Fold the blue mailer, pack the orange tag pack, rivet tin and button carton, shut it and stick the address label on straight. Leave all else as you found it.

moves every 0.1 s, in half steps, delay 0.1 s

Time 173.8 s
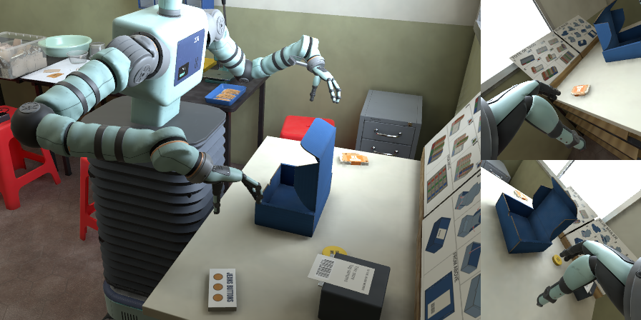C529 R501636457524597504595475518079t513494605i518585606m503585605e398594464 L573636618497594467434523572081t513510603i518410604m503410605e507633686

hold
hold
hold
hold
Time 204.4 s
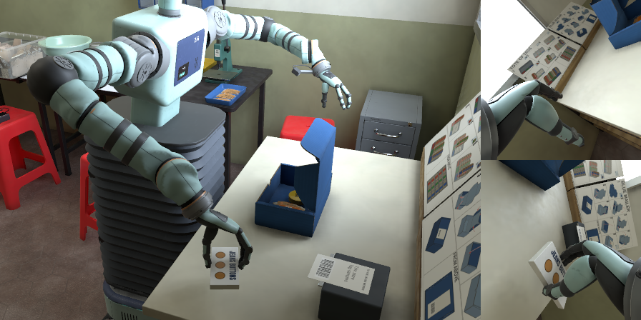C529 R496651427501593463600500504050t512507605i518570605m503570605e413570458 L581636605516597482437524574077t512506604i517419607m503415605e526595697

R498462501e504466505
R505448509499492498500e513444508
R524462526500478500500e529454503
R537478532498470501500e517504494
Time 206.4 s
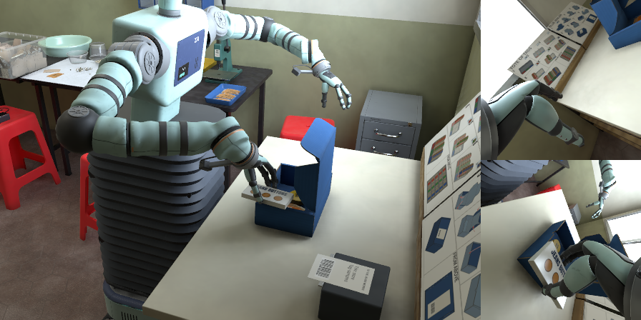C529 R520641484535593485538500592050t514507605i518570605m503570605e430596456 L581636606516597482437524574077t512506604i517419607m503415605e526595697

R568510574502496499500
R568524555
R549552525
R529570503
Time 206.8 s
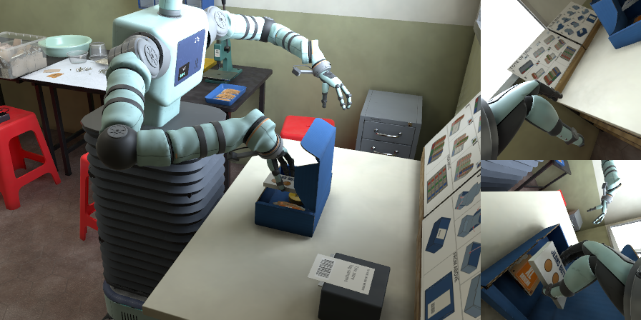C529 R536649498534593487535500594050t513507605i518570605m503570605e445607459 L581636606516597481437524574077t512506604i517419607m503415605e526595697

R509562495
R499546496
R496534499
R497522499
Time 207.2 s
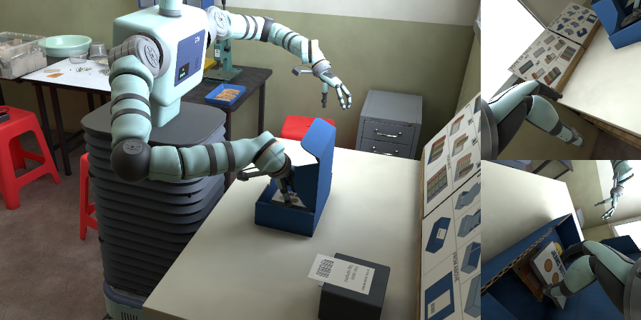C529 R537659497535593487535500594050t513507605i518570605m503570605e446614462 L581636606516597481437524574077t512506604i517419607m503415605e526595697

R498510501
hold
hold
hold
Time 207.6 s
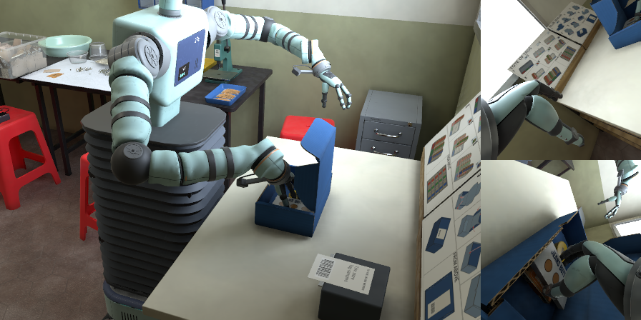C529 R537662497535593487535500594050t513507605i518570605m503570605e446615463 L581636606516597481437524574077t512506604i517419607m503415605e526595697

hold
R497498499
R499498498
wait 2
Rt500513499i500491500 L495498493499500503500t500502500i500495499m500499500
Rt500506500i500496500m500498500 L495500485498500505500t500504499i501492498m500495500
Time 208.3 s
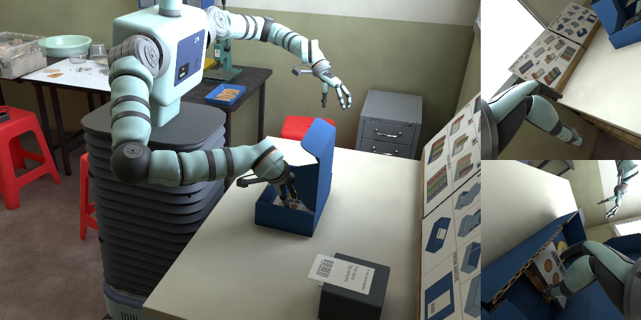C529 R537662497535593487535500594050t513507605i518570605m503570605e446615463 L581636605514597481436524573080t512508604i517417606m503414605e527595696

Rt500499500i500501500m500501500 L495502479496502508500
R497496499t500499500 L493504475495502510500m500497500
R497492499t500498500i500502500m500502500 L491506469495500510500
R498486501t500498500i500502500m500502500 L488506466494500513500
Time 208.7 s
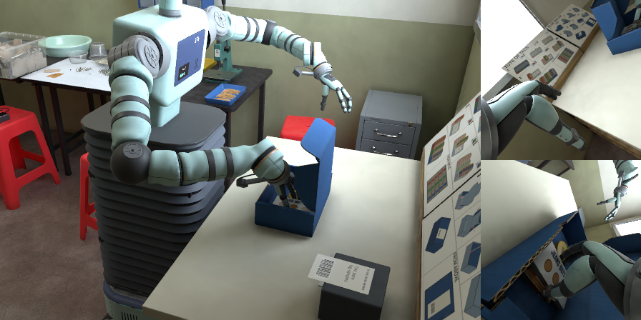C529 R537661497535593487535500594055t513505605i518572605m503572605e446614462 L579638598507597477435521573081t512510603i518411604m503410605e529598693

R500460500t500496500i500504500m500504500 L489506463493502515500
R498434501t500495500i500506500m500506500 L489506462493502515500
R483420506 L489506462492500513500
R463418504i500503500 L489508463492500513500
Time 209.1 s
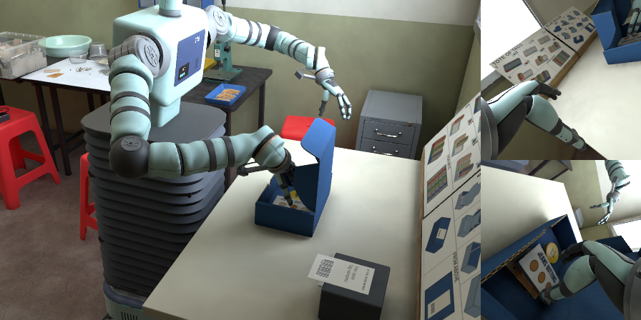C529 R535647497535593487536500593065t513500605i518578605m503578605e445607459 L577640589495596472434518573081t512510603i518411604m503410605e533602687

R440442481 L489506462493502515500
R424470453 L489506462493502515500
R421478437505504502500 L488506460492500513500
R427476432510512505500 L489508462492500513500
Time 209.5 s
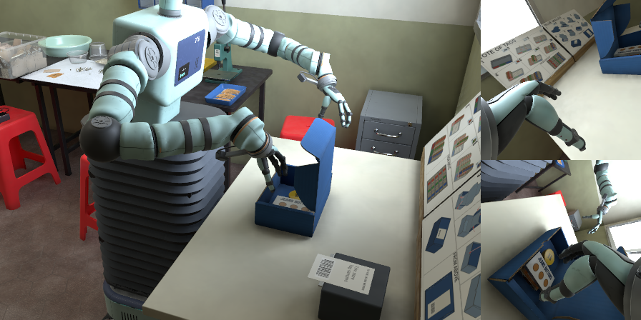C529 R521640489535593487537499593066t513499605i518579605m503578605e429594455 L575642581485593467433515572081t512510603i518411604m503410605e536606681

R447468440513520508500 L489508463492500513500
R466458452519524510500 L489508463493502515500
R481452464521526512500 L491508463491502516500
R490452472521528512500 L491508463492500513500
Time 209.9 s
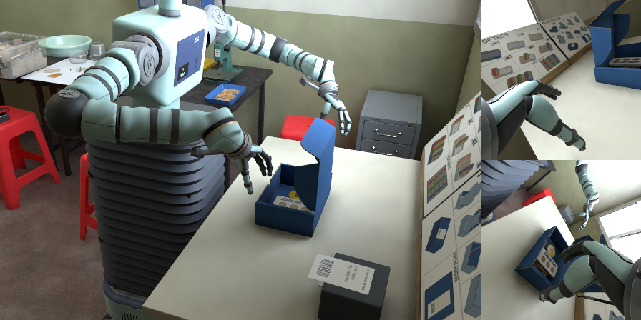C529 R513631477526597496555489583066t513499605i518579605m503578605e419581456 L572645571473588461432510572081t512510603i518411604m503410605e538610674

R493452475520530510500 L489508463492500513500
R496452478520528510500 L489508462492500513500
R500452481521528512500 L489508462493502515500
R503454484520528510500e503486501 L489508463493502515500
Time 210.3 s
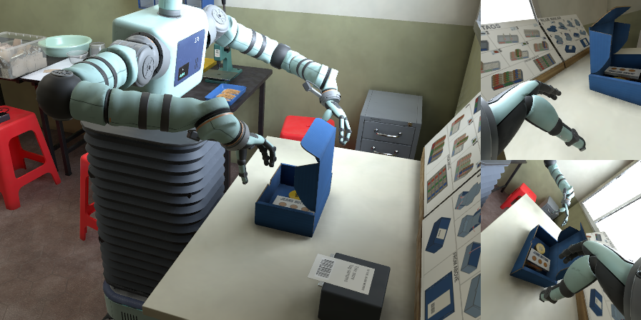C529 R512622473518598506571483568066t513499605i518579605m503578605e418573456 L570647563464583458431507572081t512510603i518411604m503410605e540613666

R509458488520528510500e502500499 L489508463492500513500
R514462491520528510500e508506497 L489508463492500513500
R519464493520528510500e511508496 L489508463492500513500
R525466498520528510500e518498496 L491510461492500513500
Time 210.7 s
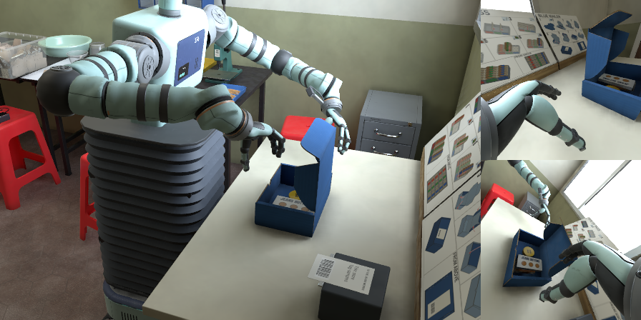C529 R516613470513597520587479545066t513499605i518579605m503578605e419573456 L567649553453575453431503573081t512510603i518411604m503410605e540617659

R530468502520528510500 L491510461492500513500
R534470507520528510500 L491512461494500513500
R539474509520528510500 L492514460495500510500
R544476512520528508500 L492514460496500506500
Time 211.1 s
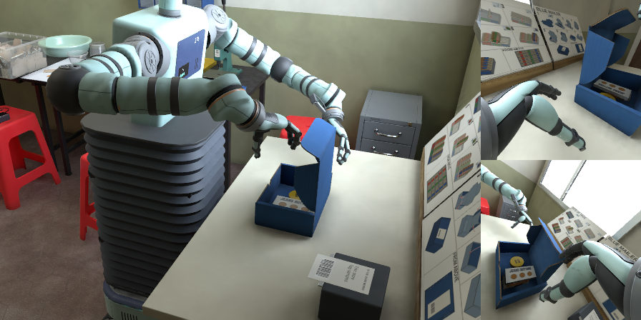C529 R525607472510594533596482522066t513499605i518579605m503578605e425572455 L565653544446568450432500573081t512510603i518411604m503410605e540621650

R550478514520528508500 L494514460
R555480517520528510500 L494516460498500501500
R559482522520528510500 L496516463
R561482528520528508500 L495514468
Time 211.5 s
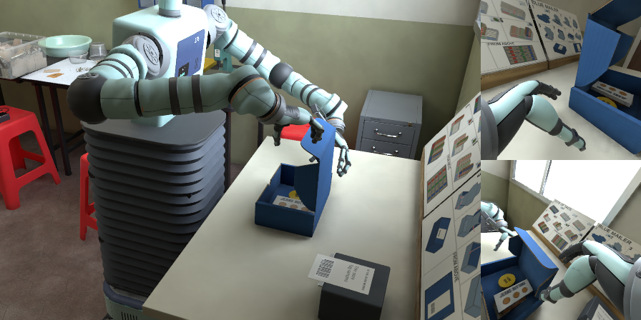C529 R538603476511588545599488499066t513499605i518579605m503578605e435576454 L564657534445567449432500573081t512510603i518411604m503410605e539623640

R563482539520528508500 L495510472
R565484551520528508500 L493508475
R562488567515522505500 L490508478
R556492582510516503500 L489506481
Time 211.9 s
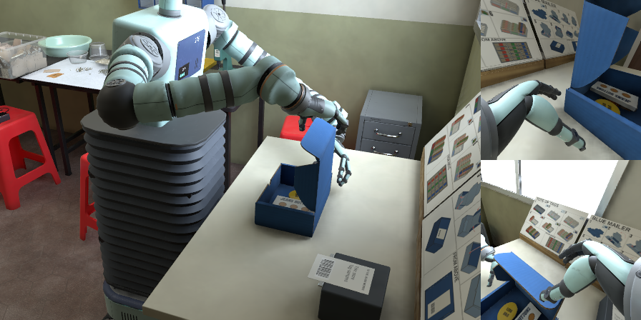C529 R551601486514583554598495481066t513499605i518579605m503578605e449578454 L563659529446567449432500573081t512510603i518411604m503410605e537624634

R548496594506510500500 L487504481
R538500597502504499500 L486504479
R527500582 L490504482
R517498560 L492502488
